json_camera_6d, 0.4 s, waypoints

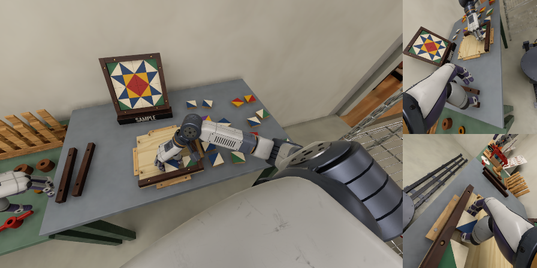R -127 130 657, 0 61 79, -95 24 -18, 49, tips 15 14 124, 24 78 125, 6 78 125, -10 43 56, -22 42 51. L -466 187 450, 0 61 79, -65 60 -47, 38, tips 15 -20 125, 24 -74 125, 6 -73 125, -10 -40 66, -21 -39 59. Base. Head -35 52. Camera 1432, 0 -61 -79
{"right": {"position": [-0.127, 0.130, 0.657], "rotation": [0.300, 0.756, -0.581, -0.954, 0.237, -0.184], "gripper": 0.049, "thumb": [0.015, 0.014, 0.124], "index": [0.024, 0.078, 0.125], "middle": [0.006, 0.078, 0.125], "ring": [-0.010, 0.043, 0.056], "little": [-0.022, 0.042, 0.051]}, "left": {"position": [-0.466, 0.187, 0.450], "rotation": [0.759, 0.516, -0.396, -0.651, 0.598, -0.468], "gripper": 0.038, "thumb": [0.015, -0.020, 0.125], "index": [0.024, -0.074, 0.125], "middle": [0.006, -0.073, 0.125], "ring": [-0.010, -0.040, 0.066], "little": [-0.021, -0.039, 0.059]}, "base": [0.000, 0.000, 0.000], "head": [-0.603, 0.915]}

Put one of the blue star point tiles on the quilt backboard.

{"right": {"position": [-0.124, 0.134, 0.658], "rotation": [0.299, 0.757, -0.581, -0.954, 0.241, -0.177], "gripper": 0.049, "thumb": [0.015, 0.013, 0.124], "index": [0.024, 0.079, 0.125], "middle": [0.006, 0.079, 0.125], "ring": [-0.010, 0.043, 0.056], "little": [-0.021, 0.041, 0.052]}, "left": {"position": [-0.466, 0.187, 0.450], "rotation": [0.759, 0.516, -0.396, -0.651, 0.598, -0.468], "gripper": 0.038, "thumb": [0.015, -0.020, 0.125], "index": [0.024, -0.074, 0.125], "middle": [0.006, -0.073, 0.125], "ring": [-0.010, -0.040, 0.066], "little": [-0.021, -0.039, 0.060]}, "base": [0.000, 0.000, 0.000], "head": [-0.601, 0.916]}
